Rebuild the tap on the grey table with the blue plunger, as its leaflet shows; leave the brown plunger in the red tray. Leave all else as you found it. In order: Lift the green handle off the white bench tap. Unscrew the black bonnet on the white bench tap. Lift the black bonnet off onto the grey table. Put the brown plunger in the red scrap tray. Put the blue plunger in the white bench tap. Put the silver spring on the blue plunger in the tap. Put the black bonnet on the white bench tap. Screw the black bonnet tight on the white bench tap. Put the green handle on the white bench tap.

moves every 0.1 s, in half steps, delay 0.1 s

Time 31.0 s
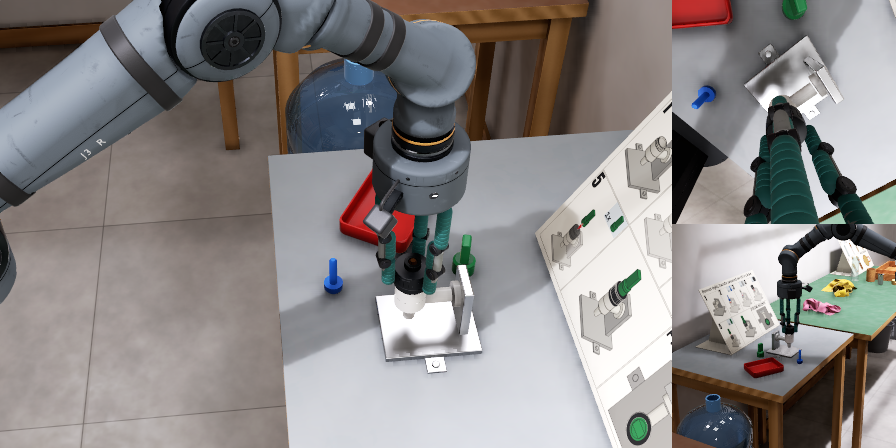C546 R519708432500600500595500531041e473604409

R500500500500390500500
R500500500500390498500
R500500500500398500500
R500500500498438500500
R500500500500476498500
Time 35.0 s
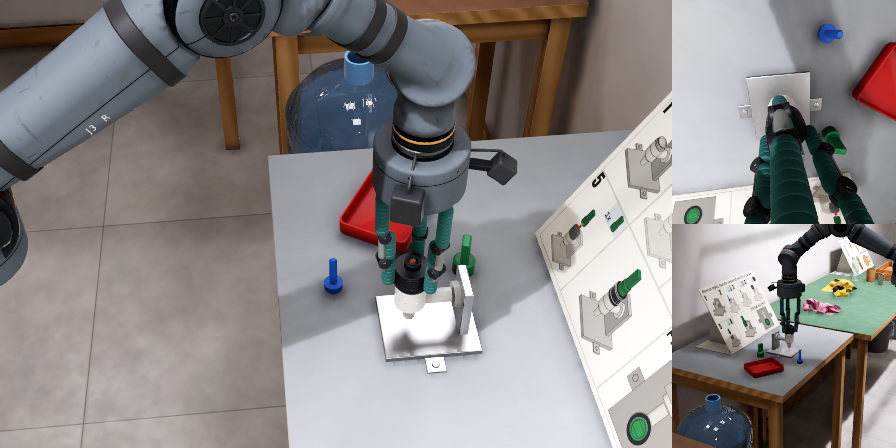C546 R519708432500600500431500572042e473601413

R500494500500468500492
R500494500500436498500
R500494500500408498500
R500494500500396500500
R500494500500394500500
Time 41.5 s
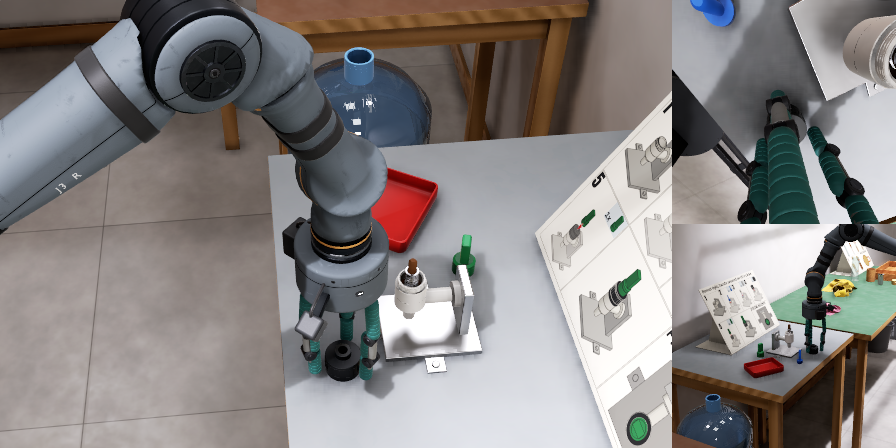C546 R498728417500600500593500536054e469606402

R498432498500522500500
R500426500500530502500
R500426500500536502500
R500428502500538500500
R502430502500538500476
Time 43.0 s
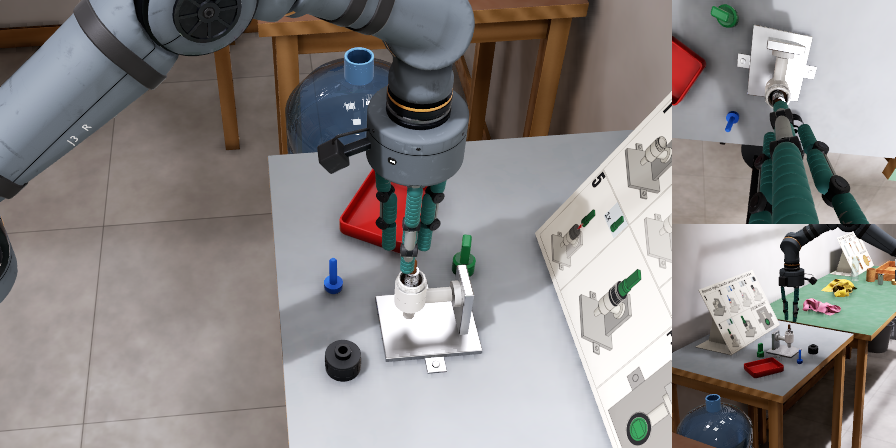C546 R518697431499600500584501446030e469597407

R508538503
R502534502
R500522500
hold
hold
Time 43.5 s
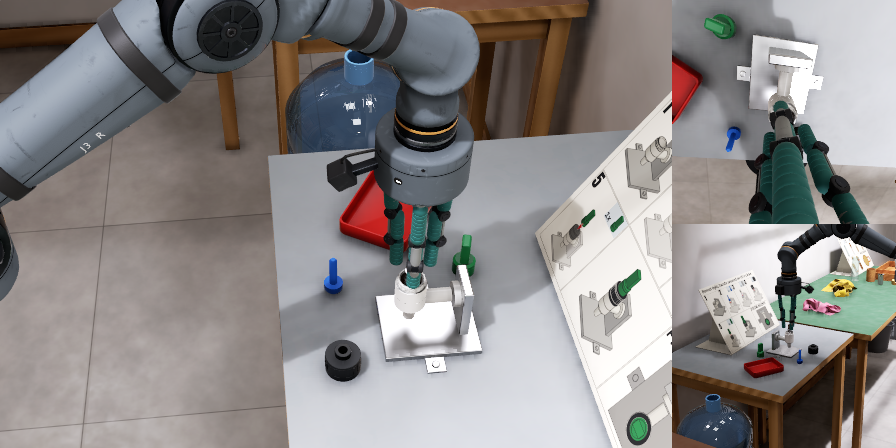C546 R519705432499600500583500445030e473602410

hold
R500500500500500500478
hold
hold
hold
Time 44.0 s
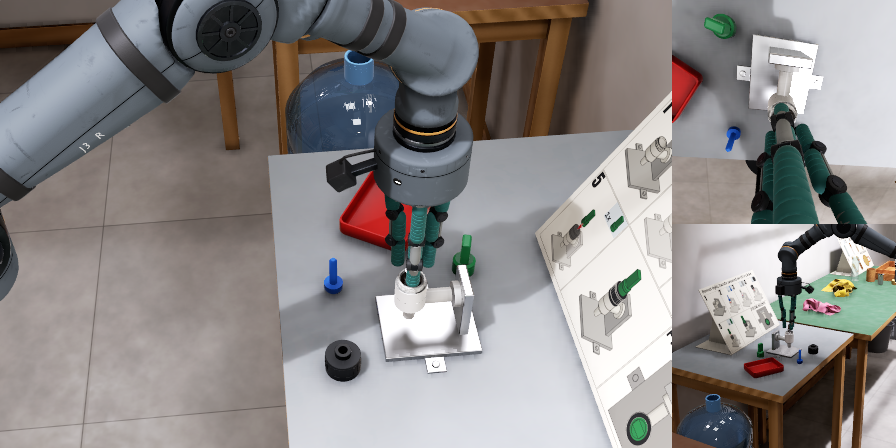C546 R519705431500600500583500445021e472602410

hold
hold
R500500500500500500497
hold
hold
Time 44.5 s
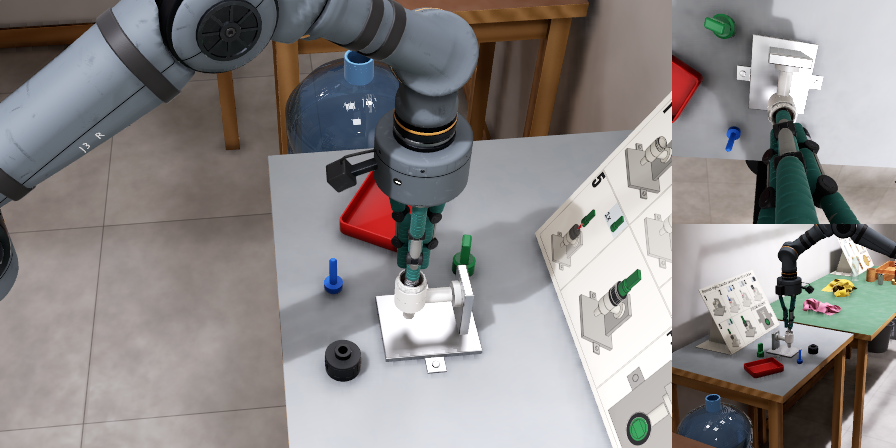C546 R519705431500600500583500445009e472602410

hold
hold
hold
R500482500
R500464500
R500450500500504500500
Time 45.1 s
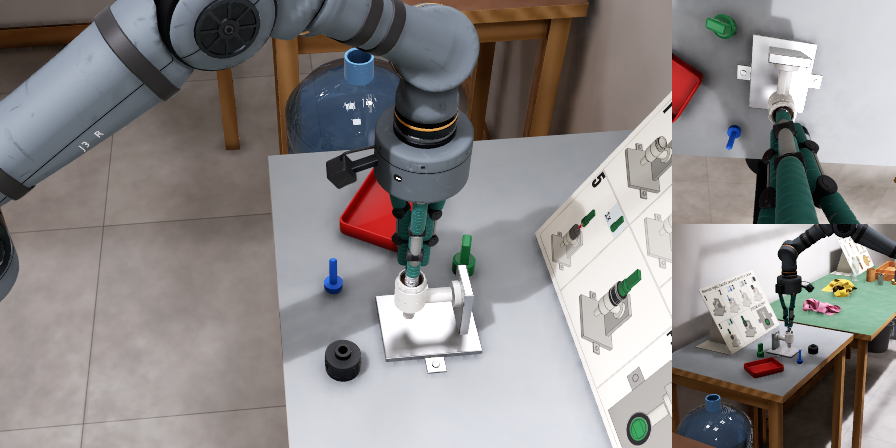C546 R519702431500600500583500445008e472602409

R497446506500506500500
R493456539500512500500e485490517
R488472571500520500500
R484488596498522500500
R483498606498522500500
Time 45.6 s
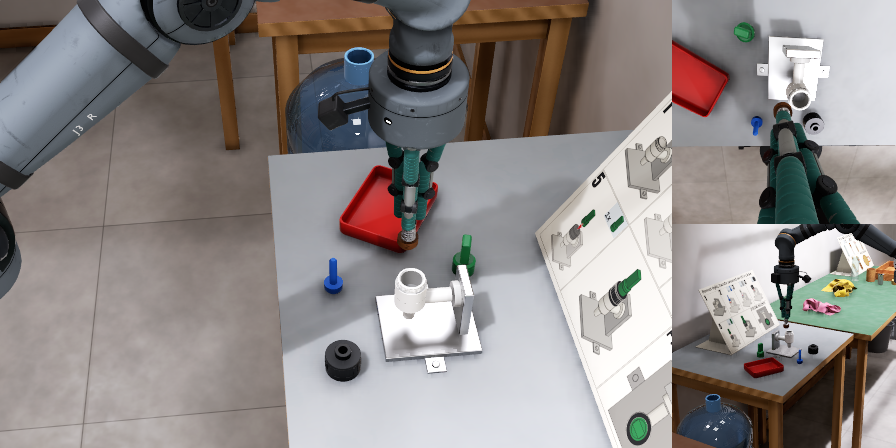C546 R517691441500600500576500435008e469598413

R483500608500522500500
R485502604502522500500
R485514602502522498500
R486534594500524498500
R490560567500524500500
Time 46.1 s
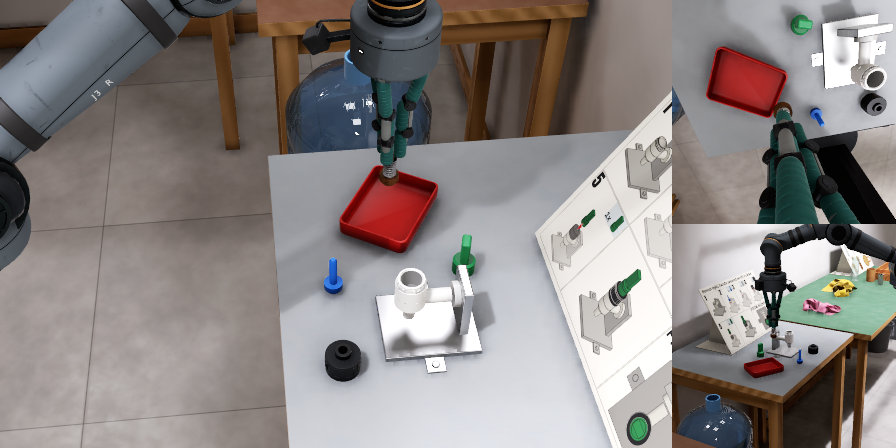C546 R513693470500600500561500421008e467605433

R497578536500522500500
R501570512502518498500
R502550502502512498500
R502524498
R502508500
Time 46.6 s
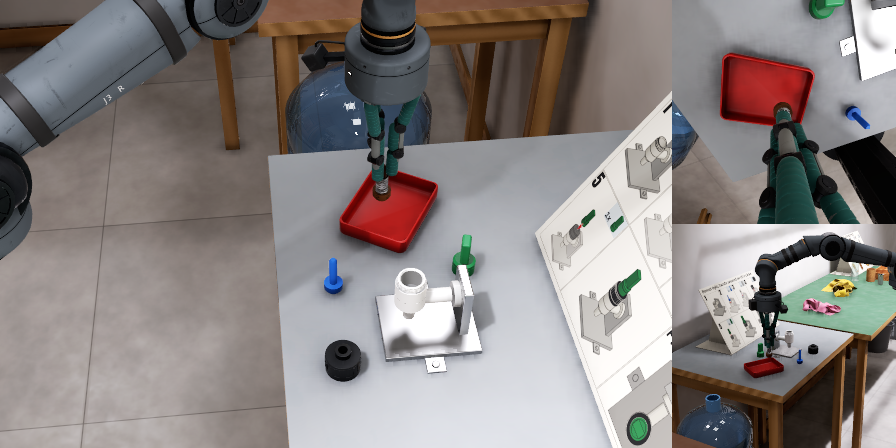C546 R512709477500600499547499412008e468617442

hold
R500500498502500500500
hold
hold
R500514502
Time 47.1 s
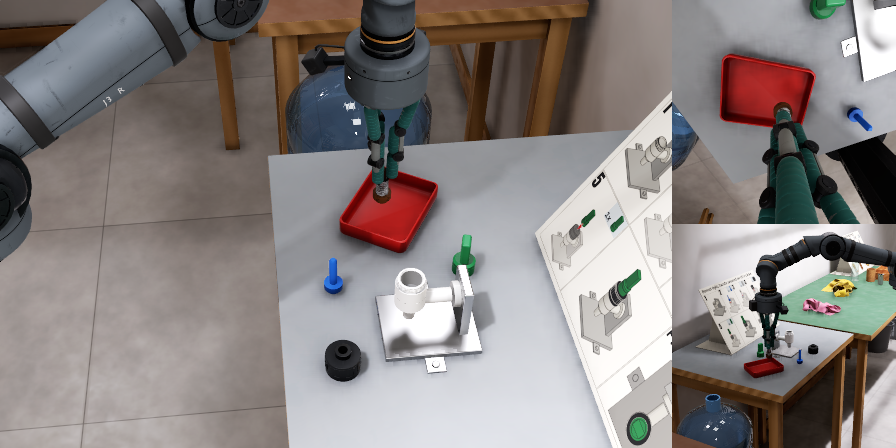C546 R512710477500600500547500412008e468617441

R500532502
R500542500
R502542500
R500532500
R500520500
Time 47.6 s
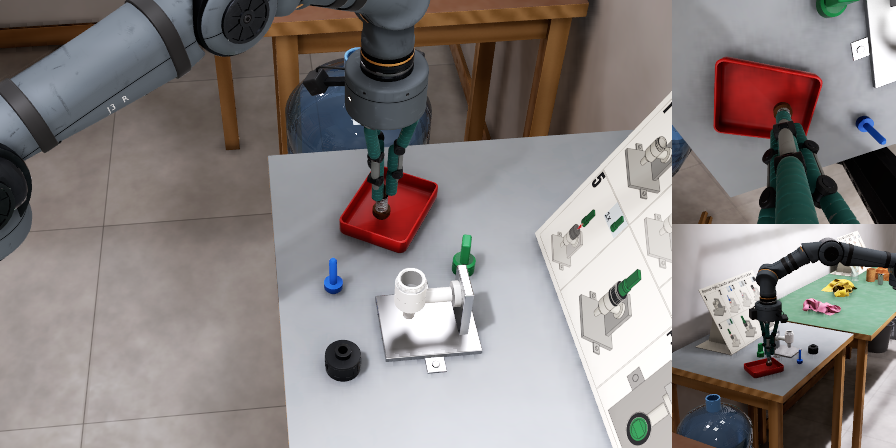C546 R512719477500600500547500412008e469622442

R500512500
R500510500
hold
R500502500
R500502500
hold
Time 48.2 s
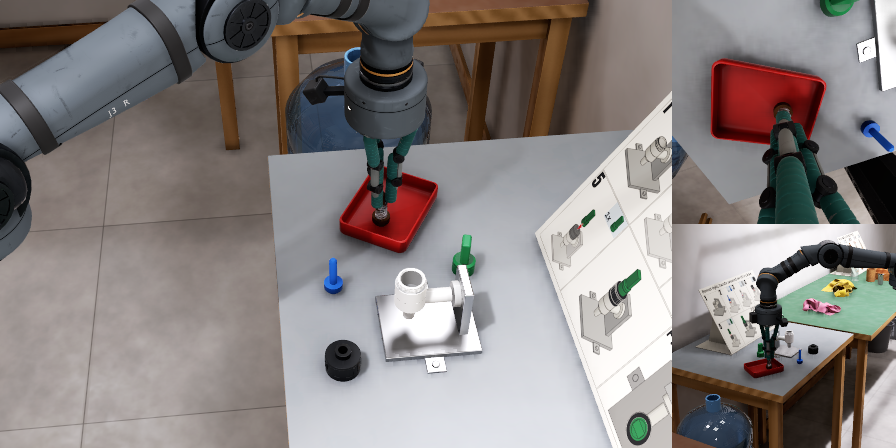C546 R512721477500600500547500412008e470624443

R500502500500500500519
hold
hold
hold
hold
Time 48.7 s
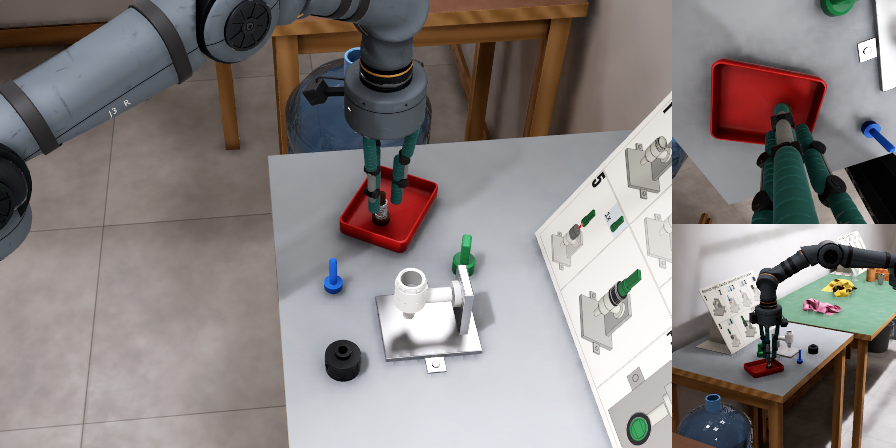C546 R512722477500600500547500412027e470624443

hold
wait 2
R500482500
R498466498500500498500
R493460489497496492500e483456483
R488462477495494484500e472446476
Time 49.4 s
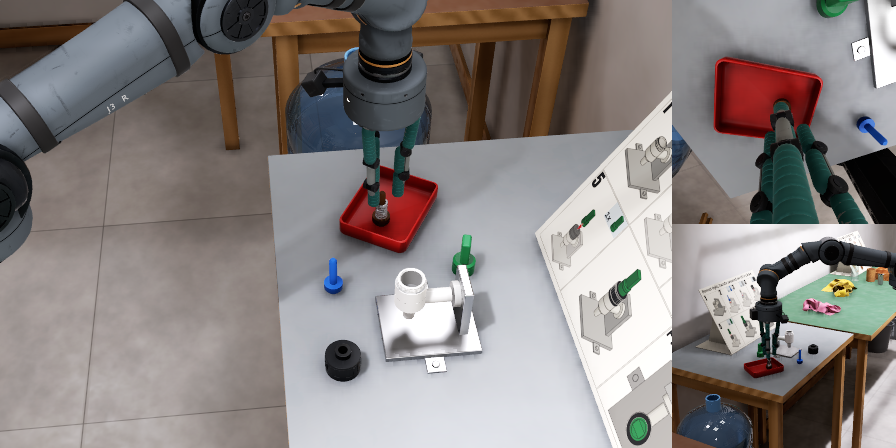C546 R512717477502600500548499412027e469621442

R481468467492494475500
R475478462491492469506
R470486458493488468500
R468490455495488468500
R468494453497488468500
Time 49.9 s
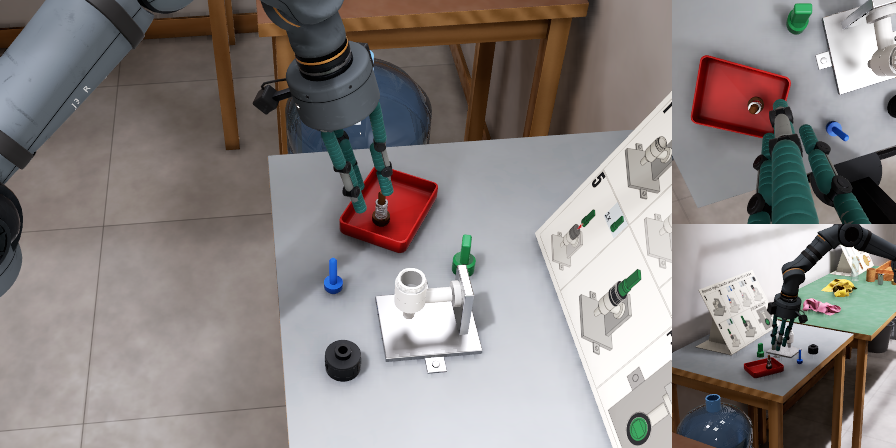C546 R506710467528596495552481417033e457605434

R466496453499486468500
R464498451503486470500
R460500451510488471500
R459502447514486471500e426514432
R460502449514486471500e427514440
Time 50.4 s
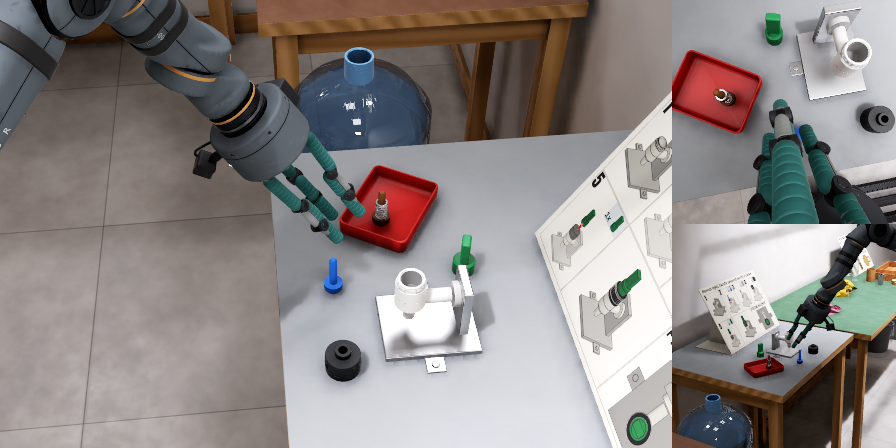C546 R496710453555583504555468423034e439602420

R463502461512488477500e438512453
R472502472511490483500e453512464
R487502487507494491500e478504482
R496502496e494502495
hold
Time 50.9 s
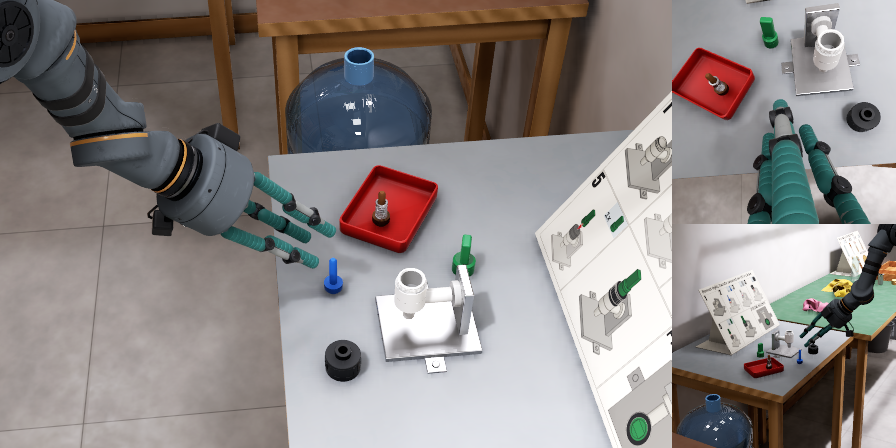C546 R488710445567572517556466425034e425605408

hold
R508516503
R515536507e526528524
R521546508e530536526
R525544512e526540518
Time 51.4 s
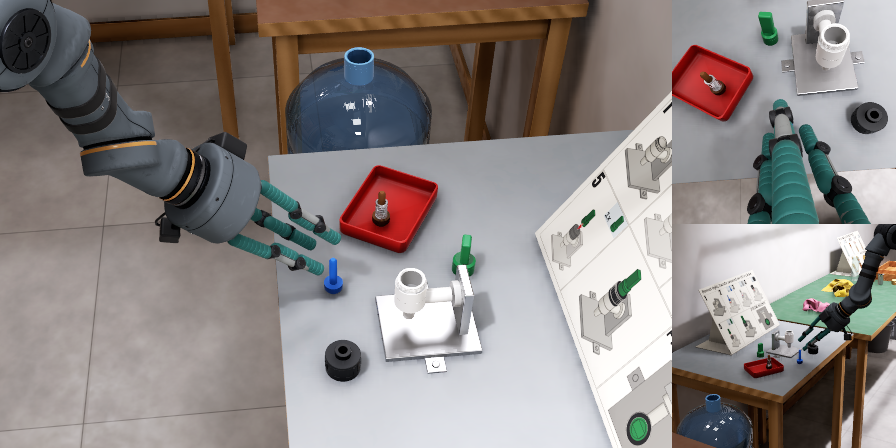C546 R491715446567573516556466425033e427608410

R525536508e521540508
R523528506
R514518503
hold
hold
